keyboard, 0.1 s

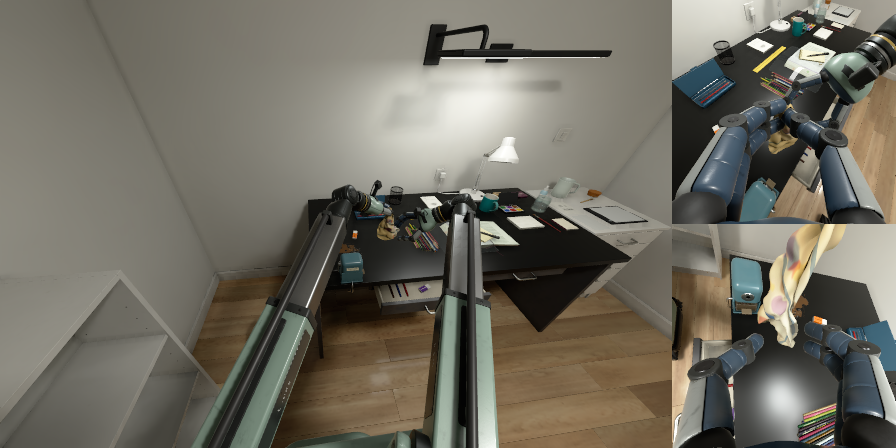R 255 557 707, -69 67 28, 0 -39 92, 45, tips 0 -32 146, 12 30 147, -12 30 147. L 186 452 696, 66 53 54, 63 0 -77, 0, tips 0 5 147, 12 -6 148, -12 -5 148. Camera 1535, 0 60 80, 100 0 0

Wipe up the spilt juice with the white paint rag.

R> a1 f1 w1
